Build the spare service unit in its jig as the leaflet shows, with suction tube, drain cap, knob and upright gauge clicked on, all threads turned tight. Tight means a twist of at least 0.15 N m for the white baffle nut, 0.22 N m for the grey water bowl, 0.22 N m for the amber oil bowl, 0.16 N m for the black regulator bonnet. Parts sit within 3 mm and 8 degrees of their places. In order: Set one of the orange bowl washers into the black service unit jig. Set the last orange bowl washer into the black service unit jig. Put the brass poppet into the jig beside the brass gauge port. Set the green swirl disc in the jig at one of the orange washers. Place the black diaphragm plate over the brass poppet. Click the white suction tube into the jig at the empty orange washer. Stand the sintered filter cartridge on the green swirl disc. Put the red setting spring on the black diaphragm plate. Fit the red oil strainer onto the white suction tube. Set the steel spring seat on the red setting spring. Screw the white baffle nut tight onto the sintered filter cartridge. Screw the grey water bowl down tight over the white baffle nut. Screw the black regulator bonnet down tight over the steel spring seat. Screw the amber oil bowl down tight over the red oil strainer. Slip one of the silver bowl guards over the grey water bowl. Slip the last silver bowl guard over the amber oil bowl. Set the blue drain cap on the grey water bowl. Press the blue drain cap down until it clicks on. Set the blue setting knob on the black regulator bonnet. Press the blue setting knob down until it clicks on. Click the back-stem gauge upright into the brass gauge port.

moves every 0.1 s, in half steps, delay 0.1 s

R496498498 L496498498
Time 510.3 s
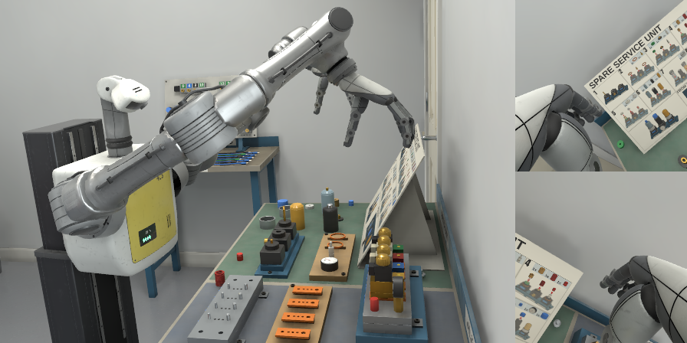C514 R559554531500600500594500465104t509490633i525612635m507613635r489613631e471533488 L554553652500600500406500535104t509510633i525388635m507387635r489387631e488557716

R496496498 L496496498
R498488498e504494504 L496488500e506494498
R498478500e504482504 L498478500e504482498
R496470500e504472502 L498468498e504472498
R494462498e502466502 L496460498e504466498
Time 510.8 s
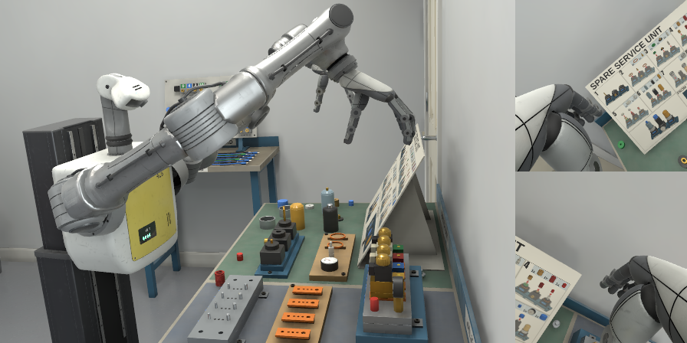C514 R559551531500600500594500465104t509490633i525612635m507613635r489613631e472529488 L554550652500600500406500535104t509510633i525388635m507387635r489387631e488554716

R496454498e502460506 L496452498e508462496
R498446498e502456510 L496446500e514462492
R498450500e504458508 L496450500e510462494
R496454500e504460504 L496454498e508462496
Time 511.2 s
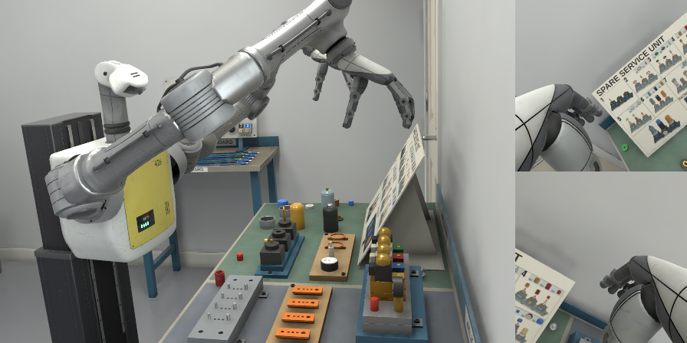C514 R559541531500600500594500465104t509490633i525612635m507613635r489613631e471520489 L554540652500600500406500535104t509510633i525388635m507387635r489387631e489545715

R496456498e504460502 L496456498e506460498
R496452498e502456504 L496452498e506458496
R496454498e502460504 L496454498e504460498
R496458498e504462504 L496458498e504462498
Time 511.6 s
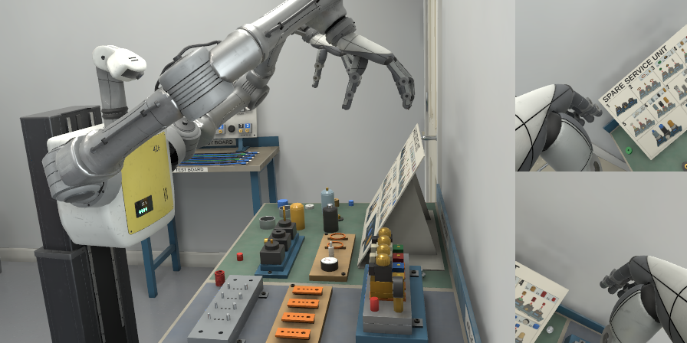C514 R559530531500600500594500465104t509490633i525612635m507613635r489613631e471511489 L554529652500600500406500535104t509510633i525388635m507387635r489387631e489536715

R496458498e504462504 L498458498e504462498
R496458500e504462504 L498458500e504462498
R496456500e504460504 L496456500e506462498
R496454498e504458504 L496454498e506460498
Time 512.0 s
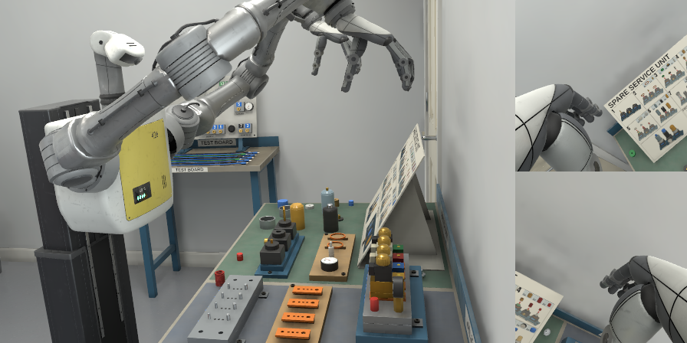C514 R559523531500600500594500465104t509490633i525612635m507613635r489613631e471502489 L554522652500600500406500535104t509510633i525388635m507387635r489387631e489527715

R496452498e504456504 L496452498e506458496
R496454498e504458504 L496452498e506458498
R496456498e504458504 L496454498e504458498
R496456498e504460504 L496456498e504460498
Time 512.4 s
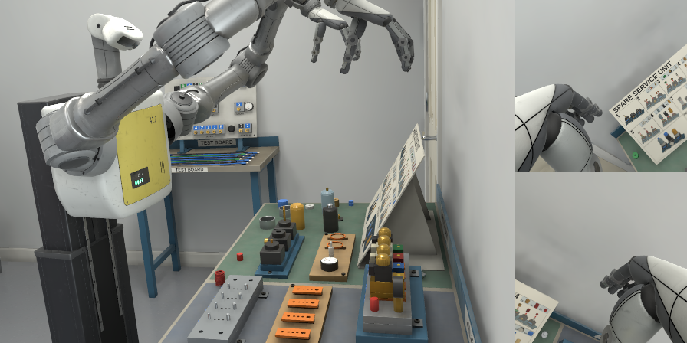C514 R559512531500600500594500465104t509490633i525612635m507613635r489613631e471492489 L554511652500600500406500535104t509510633i525388635m507387635r489387631e489517715

R496456498e504460504 L496458500e504462498
R496456500e504460504 L496456500e506462498
R496454500e504458506 L496452498e506458496
R496456498e504460504 L496454498e506460496
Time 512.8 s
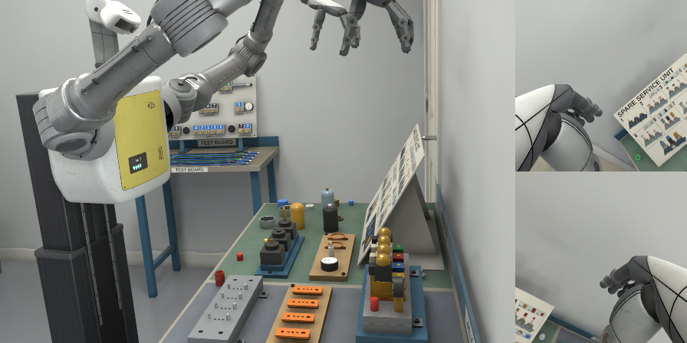C514 R559504531500600500594500465104t509490633i525612635m507613635r489613631e471483489 L554503652500600500406500535104t509510633i525388635m507387635r489387631e489508715

R496456498e504460504 L496456498e506460498
R496456498e504460504 L496458498e504460500
R496462498e504462502 L496460498e500460500
R496470498e504468500 L496468500e498464502
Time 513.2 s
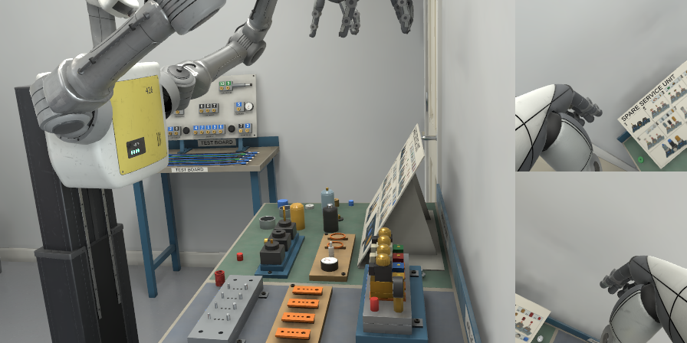C514 R559494531500600500594500465104t509490633i525612635m507613635r489613631e471474488 L554493652500600500406500535104t509510633i525388635m507387635r489387631e488499716

R496480498e504480502 L496480500e500478502
L496490498e504492498
R498496498
hold
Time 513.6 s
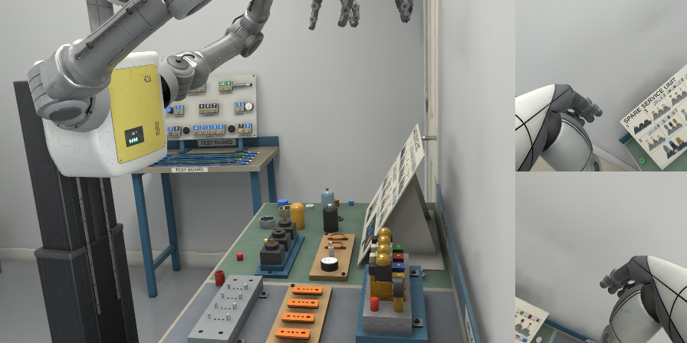C514 R559492531500600500594500465104t509490633i525612635m507613635r489613631e471471488 L554491652500600500406500535104t509510633i525388635m507387635r489387631e487495716

hold
hold
hold
B499494508
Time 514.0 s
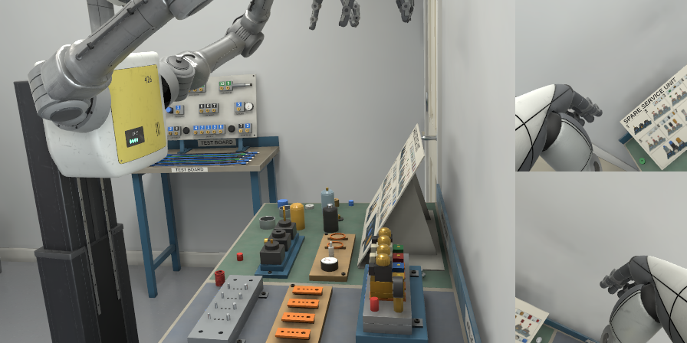C514 R559492531500600500594500465104t509490633i525612635m507613635r489613631e471471488 L554491652500600500406500535104t509510633i525388635m507387635r489387631e488495716

B496482523
B493468541
B491458554
B491452562
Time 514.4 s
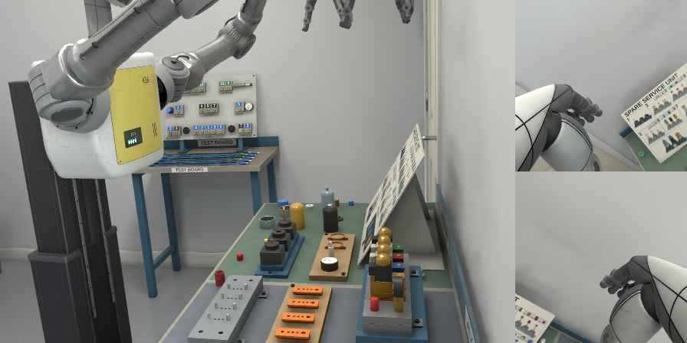C514 R560492538499600500596500473104t509490633i525612635m507613635r489613631e475471486 L544492658499600500404499527104t509510633i525388635m507387635r489387631e468495715

L492494495 B491451563
B491455557
B493465544
B496479527
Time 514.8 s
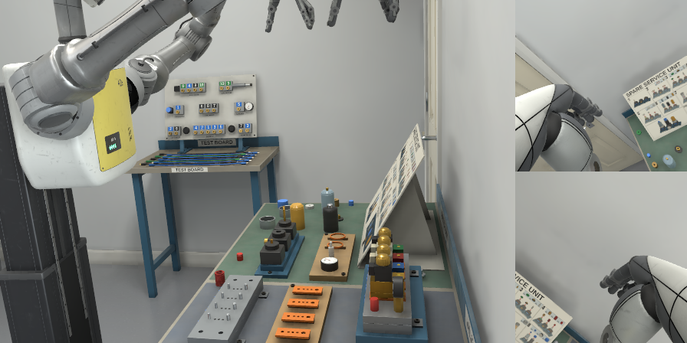C514 R555491548500600500599500490104t509490633i525612635m507613635r489613631e482471485 L519490663500600500401500510104t509510633i525388635m507387635r489387631e437495709

hold
hold
hold
hold
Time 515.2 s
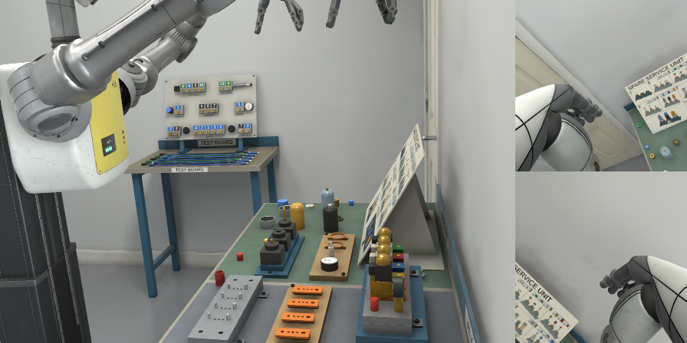C514 R556492551500600500600500493104t509490633i525612635m507613635r489613631e483471485 L516491665500600500400500507104t509510633i525388635m507387635r489387631e433495708

hold
hold
hold
hold
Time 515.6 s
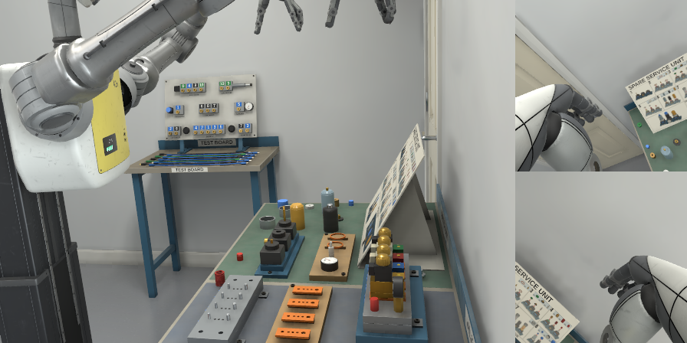C514 R555492551500600500600500493104t509490633i525612635m507613635r489613631e483471484 L515491665500600500400500507104t509510633i525388635m507387635r489387631e434495708

hold
hold
hold
hold
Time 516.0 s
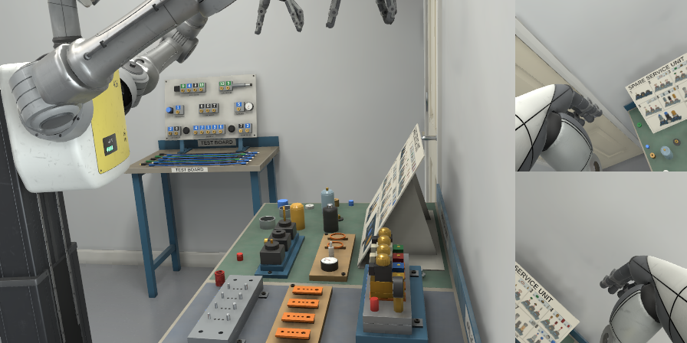C514 R555492551500600500600500493104t509490633i525612635m507613635r489613631e483471485 L516491666500600500400500507104t509510633i525388635m507387635r489387631e433495708

Lr499517501
Lr499546491
Li501500500r500565460
Lr501548443
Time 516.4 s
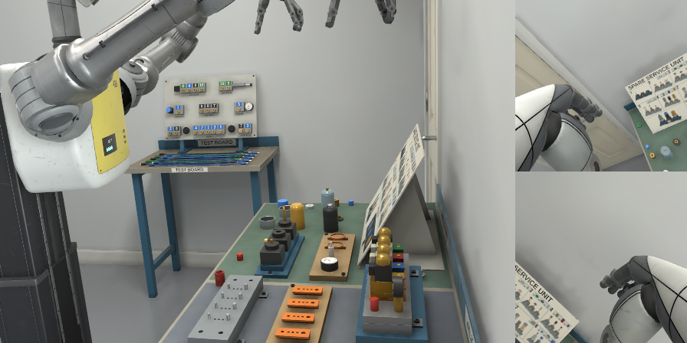C514 R555492551500600500600500493104t509490633i525612635m507613635r489613631e483471485 L516491665500600500400500507104t509510633i525388635m507387635r488423627e434495708

Lr502520454
hold
Lr500500494
R495500495 L497498495t500497501i500502501m500501500
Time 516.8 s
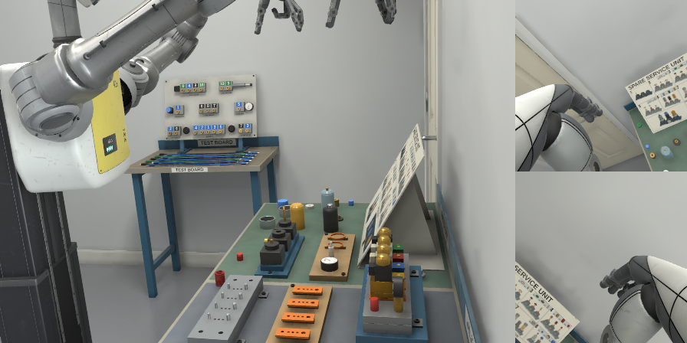C514 R555492551500600500600500493104t509490633i525612635m507613635r489613631e483471485 L516491665500600500400500507104t509510633i526388635m507387635r489457573e433495708

R486508482 L500506484t501494501i500505501m500505500
R474518466 L506518471500498500500t501491501i500508501m500508500
R463526446 L512536449500492500500t502490500i500508499m500510500
R454532433 L516556434500486500500t502491499i500503498m500510500
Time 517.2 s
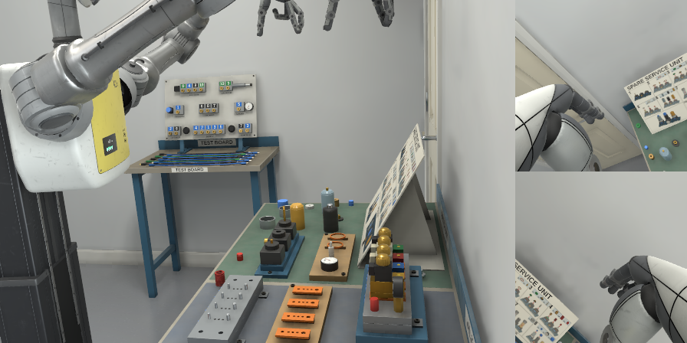C514 R551495545500600500600500493104t509490633i525612635m507613635r489613631e482473476 L517495660500600500400500505087t510500634i525398638m506396635r489457572e437497707

R452536428 L517568426501484498500t501491500i500502498m500510500
R449536430 L519576424500482500500t501491500i500503499m500511500
R449536432 L519578426500482500500t502490500i500507500m500511500
R450538432 L520578427500482500500t502490500i500510500m500511500
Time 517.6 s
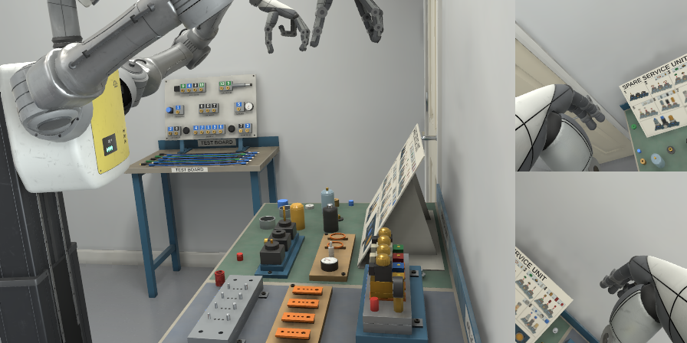C514 R542503532501600500600499493104t509490633i525612635m507613635r489613631e476478458 L521509646500600500400500493070t512490634i525402636m506408635r489457572e448504704

R450538432 L519578426500484500500t501497500i500510500m500505500
R451538430 L519576424500484500500t500497500i500510500m500504500e565530466
R449538430 L519576426501482498500t500498500i500505500e562526463
R449536430 L519576426501482498500t500497500i500504500e564520456
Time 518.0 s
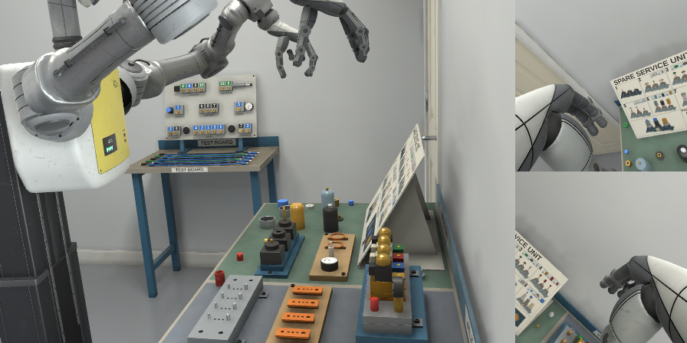C514 R532511518501600500600499493104t509490633i525612635m507613635r489613631e467483442 L526526631500600500402500480052t513484634i525415636m506416635r489457572e462511697

R449536432 L517578426500482500500t500493499i500504499m500504499r500500499e563514453
R451536430 L518578428500482500500t500501500i500501500m500501500e563510447
R450538432 L519580431500484500500t500501500e561518446
R450538432 L519582433500484500500i500499500e559522446
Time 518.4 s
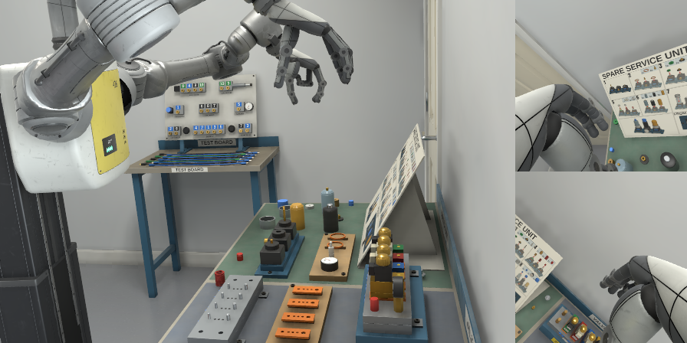C514 R522519503501600500600499493104t509490633i525612635m507613635r489613631e454487428 L531543616499600500405500467046t514481634i525418635m506418635r489457571e475514687

R450538434 L516584436498482499500r500500501e554516442
R450536432 L516584436499482498500e552514440
R450536432 L515586440501482498500e551516435
R450536434 L516588444501482498500e548532432
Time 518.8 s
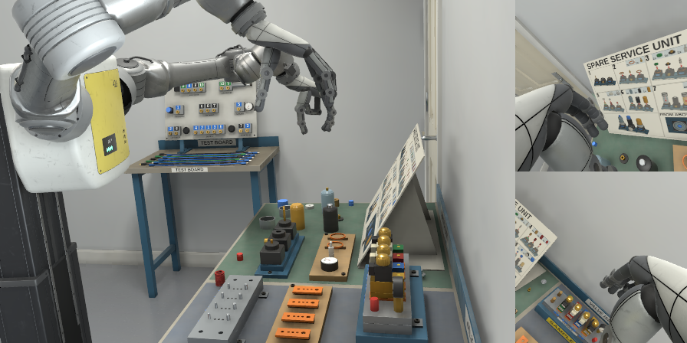C514 R512528489500600500600500493104t509490633i525612635m507613635r489613631e436490417 L535562602500600500411500455048t513482634i525417635m506418635r489457572e486517674

R452538435 L515592448500484500500e542544433
R452536435 L513594452498484499500e537534434
R452536435 L512596458499482498500e530540438
R449538436 L509598461499482498500e523562440
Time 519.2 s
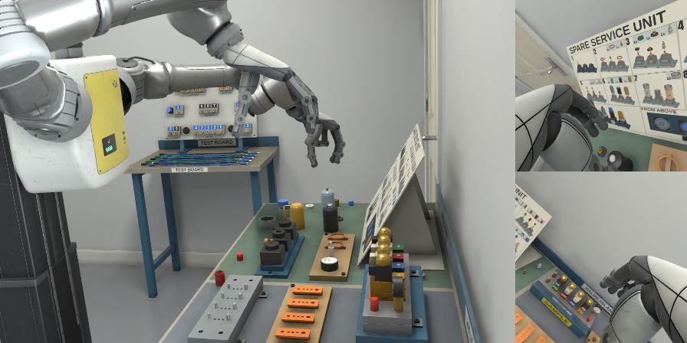C514 R502536475500600500600500493104t509490633i525612635m507613635r489613631e415490411 L539582590500600500417500444048t513482634i525417635m506418635r489457572e494525660

R449536436 L507600467500482500500e515570446
R452536435 L506600472500484500500e510566449
R451536437 L505590481498486499500e504562457
R452536435 L503578488498488499500e498554468
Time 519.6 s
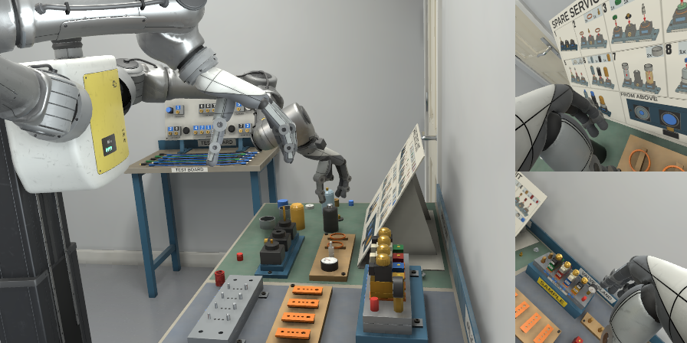C514 R492545460500600500600500493104t509490633i525612635m507613635r489613631e393487411 L541603583499600501425500434048t513482634i525417635m506418635r489457572e497539649

R451536437 L501558496499490498500e498538477
R451536437 L498542499501494498500
R457530446 L498532501500496500500
R466522457 L498528501498496499500
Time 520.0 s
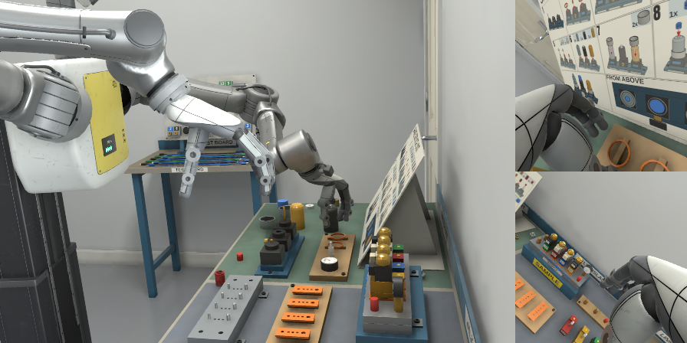C514 R482553446500600500600500493104t509490633i525612635m507613635r489613631e377482415 L541615582500600501429500429048t513482634i525417635m506418635r489457572e496545646

R481512478 L499518502
R493504494 L499508502
hold
hold
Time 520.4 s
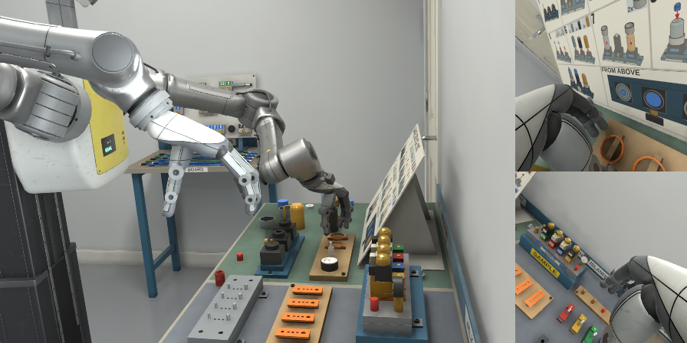C514 R479555442500600500600500493104t509490633i525612635m507613635r489613631e375481417 L541619581500600500430500428048t513482634i525417635m506418635r489457572e496547645

hold
hold
R495496503 L497496503
R495496505 L495496503
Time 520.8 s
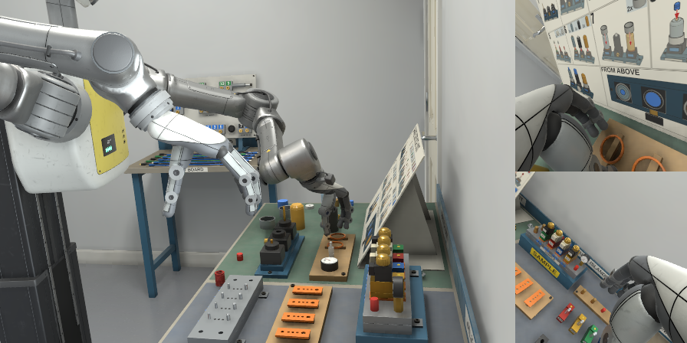C514 R479555442500600500600500493104t509490633i525612635m507613635r489613631e374481417 L541619581500600500430500428048t513482634i525417635m506418635r489457572e496547645

L495496503
hold
hold
L499500502
L503512505
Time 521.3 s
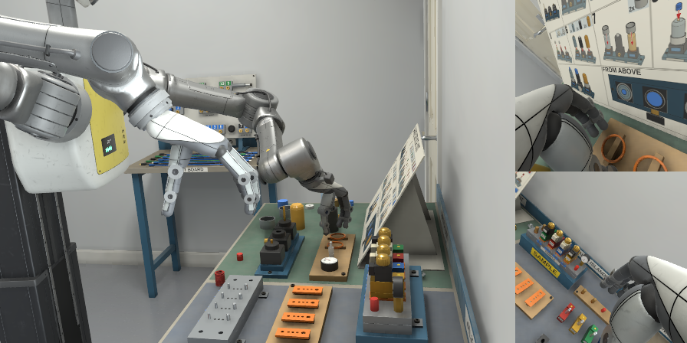C514 R478555442500600500600500493104t509490633i525612635m507613635r489613631e374480417 L541618582500600500430500428048t513482634i525417635m506418635r489457572e496547646

L505524505
L503526505
L499520504
L497512503
